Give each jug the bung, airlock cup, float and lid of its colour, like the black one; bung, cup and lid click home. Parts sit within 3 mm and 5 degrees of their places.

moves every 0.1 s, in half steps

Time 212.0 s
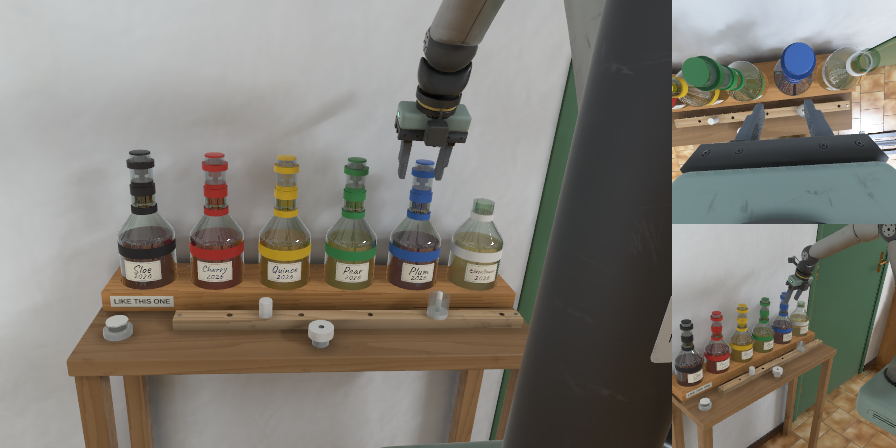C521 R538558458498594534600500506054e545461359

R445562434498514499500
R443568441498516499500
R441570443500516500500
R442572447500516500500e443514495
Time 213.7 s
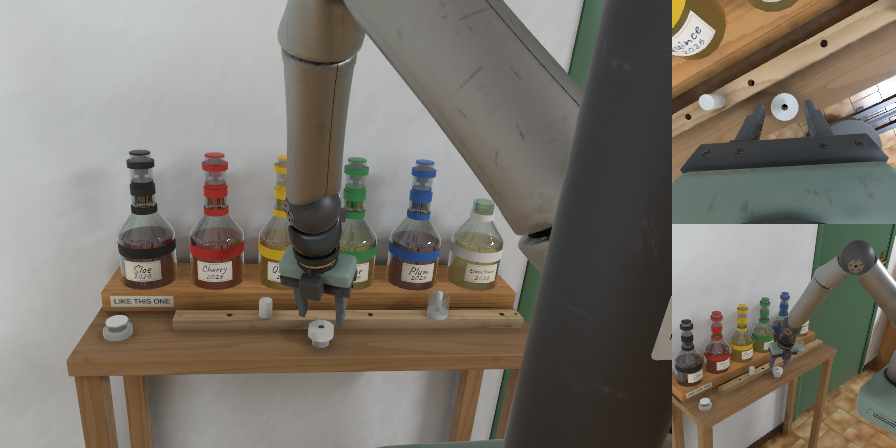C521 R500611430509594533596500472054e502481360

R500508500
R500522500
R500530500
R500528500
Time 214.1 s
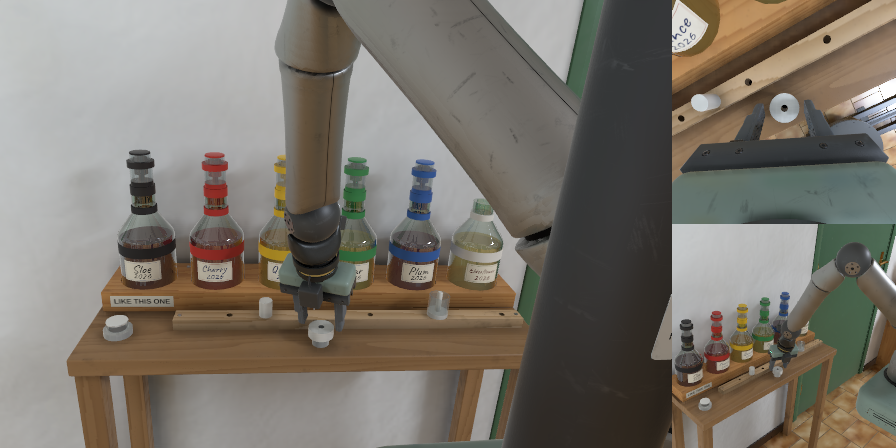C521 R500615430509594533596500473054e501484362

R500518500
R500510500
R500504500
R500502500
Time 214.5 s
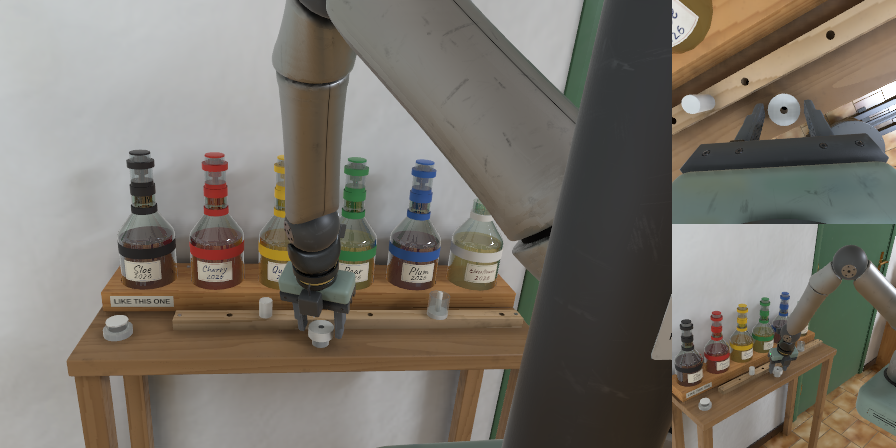C521 R500618430509594533596500473054e500486363

R500500500500500500460
R500500500500500500460
R500500500500500500460
R500500500500500500490
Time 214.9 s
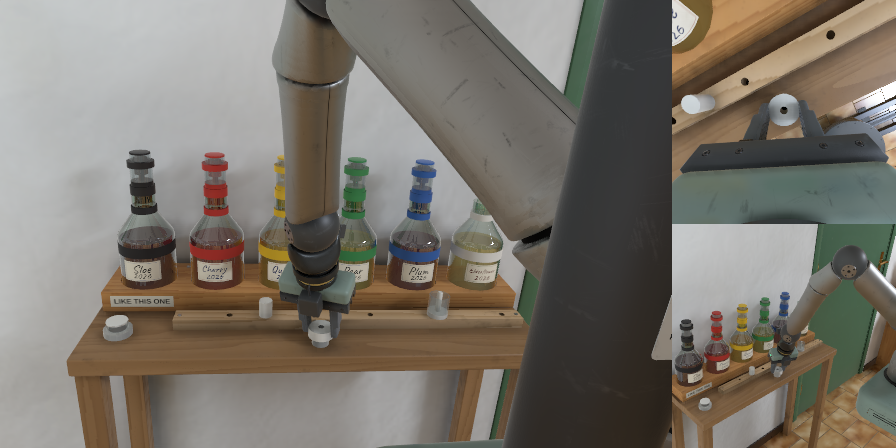C521 R500618430509594533596500473039e500486363

R500500500499500498490
R500500500500500500490
hold
R502500499500500500500
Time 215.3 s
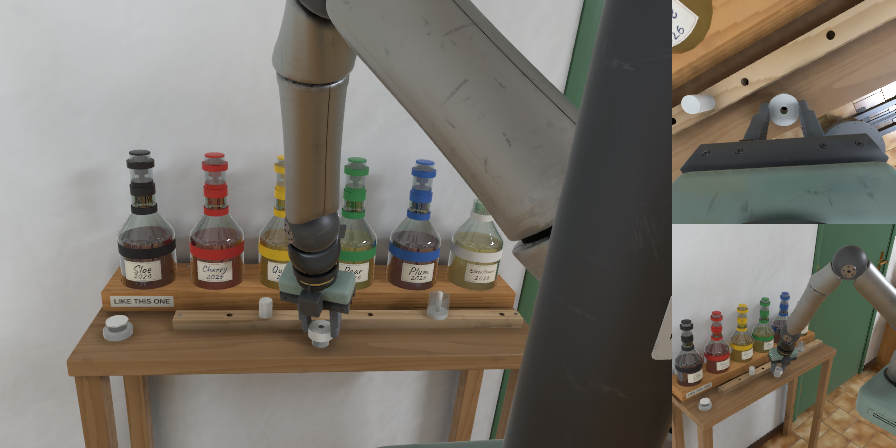C521 R500618430509594533596500473039e500486363

hold
R500500500
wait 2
R500478500
R504452501
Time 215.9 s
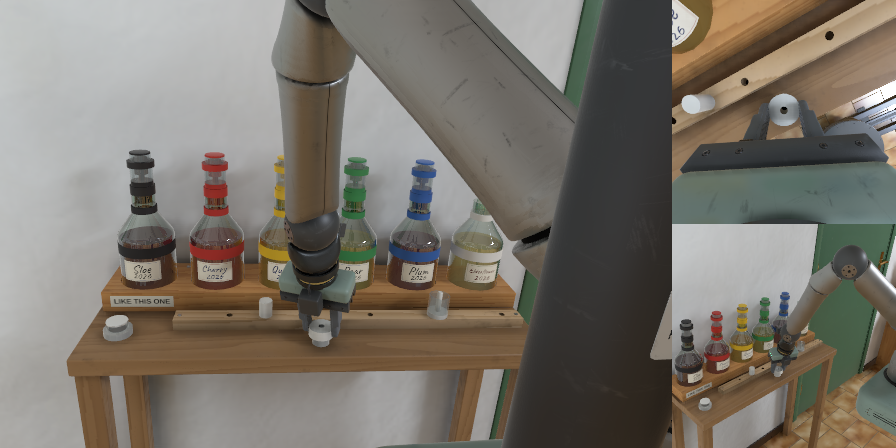C521 R500616430509594533596500473039e501485362

R523432508500498500500
R546422517500496500500
R562424522500494500500
R570430529500492500500
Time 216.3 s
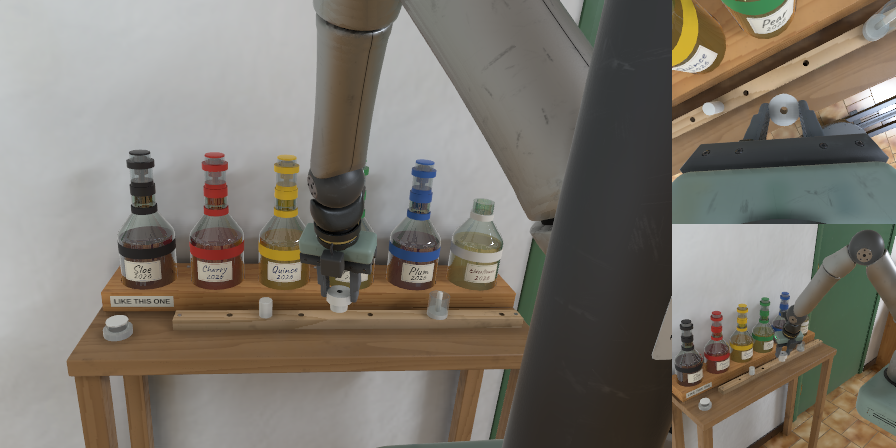C521 R509600433508594533597501475039e512473359

R575436533499490498500
R578438535499488498500
R576442537500488500500
R577444539498488501500
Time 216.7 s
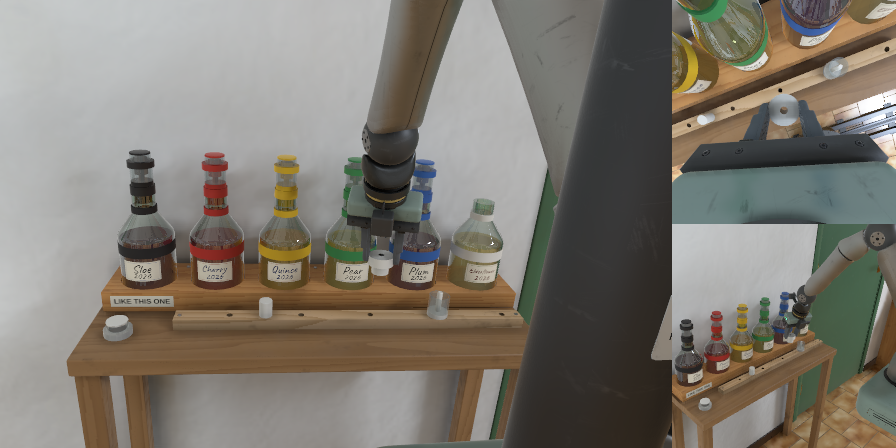C521 R526586441505594534599500484039e530465359

R578448541500486500500
R579450545500486500500
R577452547500486500500
R578454549500488500500
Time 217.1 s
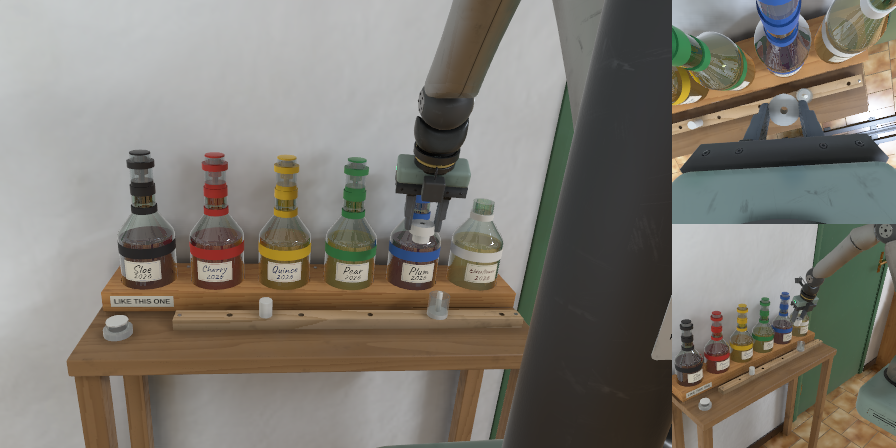C521 R543575451502594533600500495039e544462361

R578458551500488500500
R577462554500488500500
R576464558502488499500
R576468560502488499500
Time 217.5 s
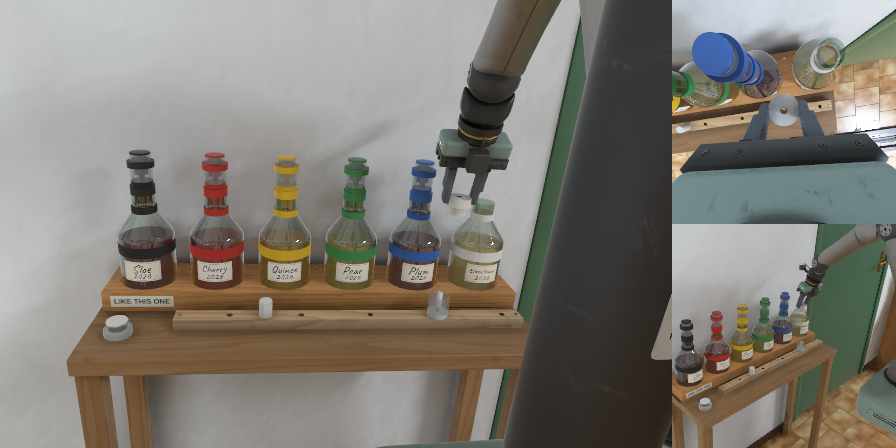C521 R560566463499594534600500504039e554463366

R574476567502490499500
R568482568502492499500
R547494558
R524504541500498500500
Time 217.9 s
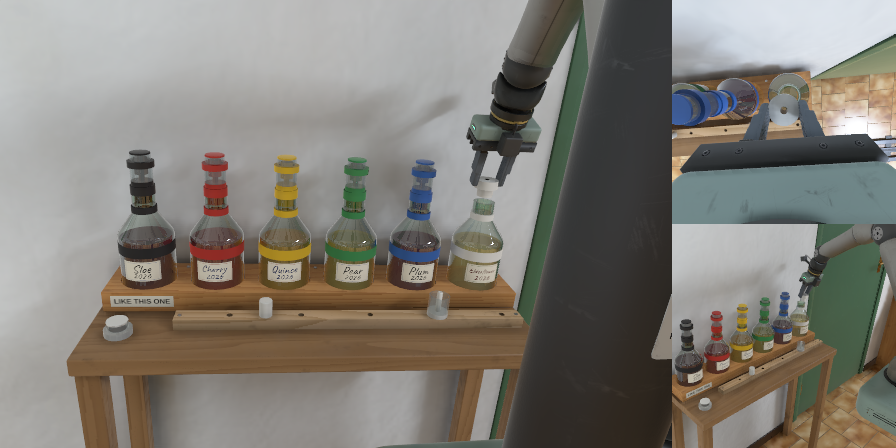C521 R575562477497594534599500510039e561469376

R508506521
R504502505
hold
hold
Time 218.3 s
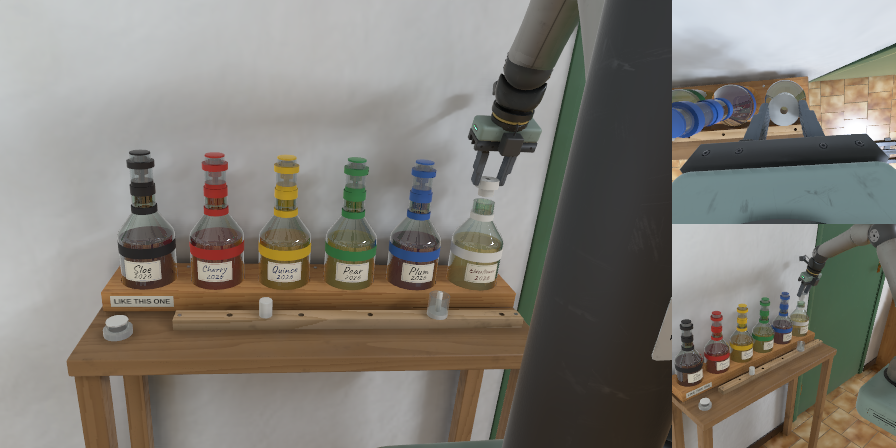C521 R576563479497594534599500511039e562471378

R500510500
R500518500
R500520500
R500514500
